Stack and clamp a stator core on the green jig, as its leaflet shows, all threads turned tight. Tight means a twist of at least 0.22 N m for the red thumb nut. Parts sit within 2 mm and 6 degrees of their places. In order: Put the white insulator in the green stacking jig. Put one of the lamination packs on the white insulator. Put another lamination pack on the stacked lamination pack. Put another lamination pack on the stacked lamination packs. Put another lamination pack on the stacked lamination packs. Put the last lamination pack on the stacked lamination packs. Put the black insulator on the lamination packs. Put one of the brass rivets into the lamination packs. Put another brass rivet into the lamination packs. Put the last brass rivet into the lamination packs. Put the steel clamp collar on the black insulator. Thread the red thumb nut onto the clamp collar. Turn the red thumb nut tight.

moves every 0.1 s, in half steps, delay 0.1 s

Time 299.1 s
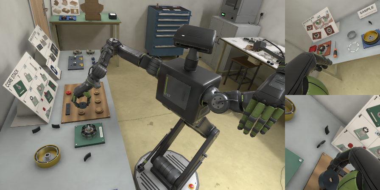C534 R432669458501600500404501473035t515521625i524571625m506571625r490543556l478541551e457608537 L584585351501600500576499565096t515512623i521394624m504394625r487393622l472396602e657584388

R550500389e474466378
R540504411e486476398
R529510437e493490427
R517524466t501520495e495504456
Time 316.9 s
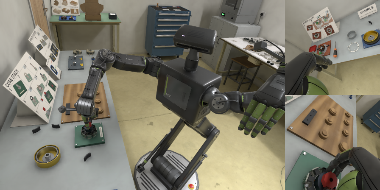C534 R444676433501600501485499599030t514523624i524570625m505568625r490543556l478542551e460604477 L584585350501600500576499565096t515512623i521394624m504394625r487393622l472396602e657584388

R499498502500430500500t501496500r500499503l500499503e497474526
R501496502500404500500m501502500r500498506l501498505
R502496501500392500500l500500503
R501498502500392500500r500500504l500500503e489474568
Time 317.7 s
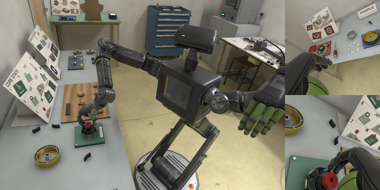C534 R444676433502600501400502502041t515519624i524575625m506575625r490541564l478540558e454599505 L584585350501600500576499565096t515512623i521394624m504394625r487393622l472396602e657584388

R501498502500392500500e493538609
R499498502499394498500
R497500503498408499500l500499501
R497498503498422499500
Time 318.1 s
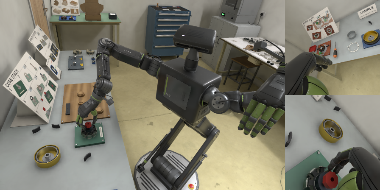C534 R444676433502600501429502429041t515519624i524575625m506575625r490541566l479540559e454606525 L584585350501600500576499565096t515512623i521394624m504394625r487393622l472396602e657584388

R499500502499428498500e505508530
R498498501499432498500
R496498499498434501500
R496500501498434501500
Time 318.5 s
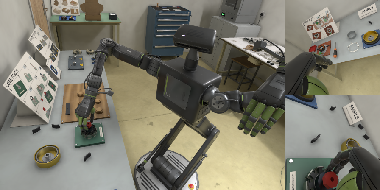C534 R444676433502600501475501403041t515519624i524575625m506575625r490541566l479539560e455608529 L584585350501600500576499565096t515512623i521394624m504394625r487393622l472396602e657584388

R499500502500430500500
R501500502500426500500
R500498500498424501500
R500498500499412498500
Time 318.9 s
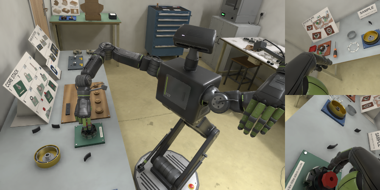C534 R444676433501600501528500404041t515519624i524575625m506575625r490541566l479539560e452616525 L584585350501600500576499565096t515512623i521394624m504394625r487393622l472396602e657584388

R500500500500400500500
R502500499500392500500e490516403
R501500502500390500500
R501498502500390500500e504504388
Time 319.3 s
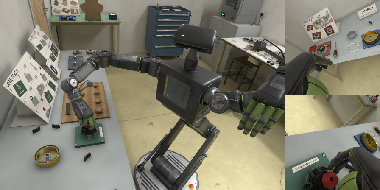C534 R444676433501600500586499448041t515519624i524575625m506575625r490541566l479539560e450620507 L584585350501600500576499565096t515512623i521394624m504394625r487393622l472396602e657584388

R501498502501392502500
R501498502501412502500
R501498502502438501500
R499498502502466501500
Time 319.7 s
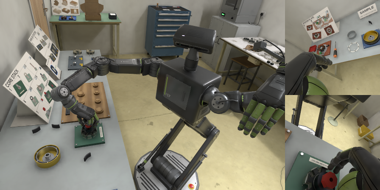C534 R444676433502600499599498516041t515519624i524575625m506575625r490541566l479539560e452621489 L584585350501600500576499565096t515512623i521394624m504394625r487393622l472396602e657584388

hold
R499500504501498502500
hold
Rt500504500i500496500m500497500
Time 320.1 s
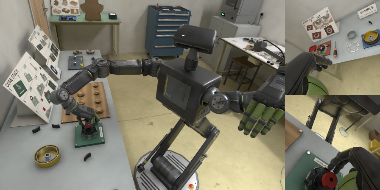C534 R444676433502600500596498526041t515519624i524575625m506575625r490541566l479539560e453621488 L584585350501600500576499565096t515512623i521394624m504394625r487393622l472396602e657584388

Rt500512500i500488500m500488500
Rt500512500i500488500
R501498502500504500500t500511500i500489500m500489500
R499498502500508500500t501504499i499499499m500500499
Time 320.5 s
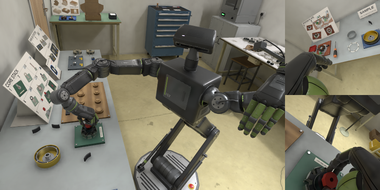C534 R444676433501600500597499526027t515525625i524567626m507567626r490541566l479539560e453621488 L584585350501600500576499565096t515512623i521394624m504394625r487393622l472396602e657584388

R499500502500524500500t501511496i498497498m499497497r500500497l500501498e497492518
R499500502500544500500t502518494i498494497m499494496l501500497
R499498502500570500500r500500497l501501497
R501498502500592500500t502518495i499489497m500490497r500500497l501501497
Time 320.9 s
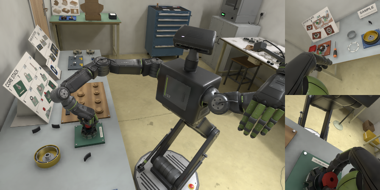C534 R444676433501600501600499493026t515527624i524567625m506568625r490541563l479539557e451621495 L584585350501600500576499565096t515512623i521394624m504394625r487393622l472396602e656584388

R501496502498604501500r500500497e490494605
R501496502498606501500l500500498
R501498502498606501500r500500497l500500498e508478602
R501498502498606501500
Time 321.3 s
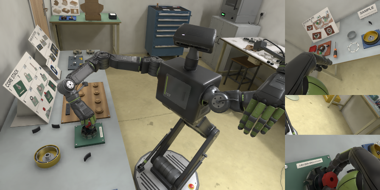C534 R444676433501600501573500432025t515527624i524567625m506567625r490541561l479540555e451618517 L584585350501600500576499565096t515512623i521394624m504394625r487393622l472396602e657584387

R501496502498596501500r500501497l500501498
R498496501498584501500e514466548
R498498501500576500500
R498498501500570500500r500501498l500501498e512454511
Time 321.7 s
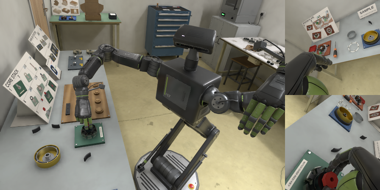C534 R444676433502600500506500400025t515527624i524566625m506567625r490541558l479541552e454611529 L584585350501600500576499565096t515512623i521394624m504394625r487393622l472396602e657583388

R501496502500564500500
R501498502500562500500e504486499
R501498502500566500500e496518501
R499498502500574500500e491528492
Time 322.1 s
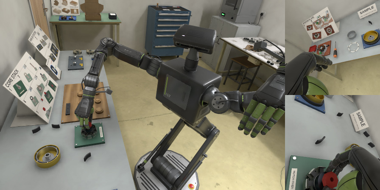C534 R444676433502600500460501409025t514527624i524566625m506568625r490542556l478542551e455608529 L584585350501600500576499565096t515512623i521394624m504394625r487393622l472396602e657584388

R498498501500580500500
R498498501500590500500
R498498501500600500500
R498498501500606500500e493482406
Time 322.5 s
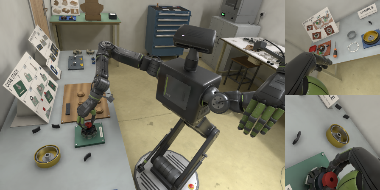C534 R444676433502600500417501444025t515526624i524566625m506567625r490542556l478542551e452609519 L584585350501600500576499565096t515512623i521394624m504394625r487393622l472396602e657584388

R498498501500608500500
R499498502502608499500
R499498502502608499500e508500402
R499498502502608499500
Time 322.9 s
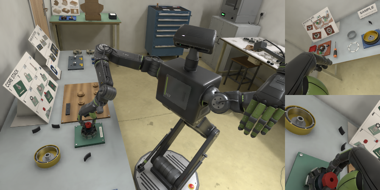C534 R444676433501600500402501521025t515526624i524566625m506567625r490542556l478542551e453608498 L584585350501600500576499565096t515512623i521394624m504394625r487393622l472396602e657584388

R499498502502608499500e522484414
R499498502500608500500e529470422
R499498502500604500500e526484434
R499496502500588500500e521492452
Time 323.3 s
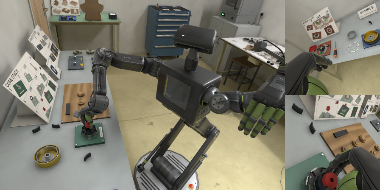C534 R444676433501600501447500585025t514526624i524566625m506567625r490542556l478542551e457605482 L584585350501600500576499565096t515512623i521394624m504394625r487393622l472396602e657584388

R499496502500570500500
R501496502498540501500
R501496502498514499500
hold
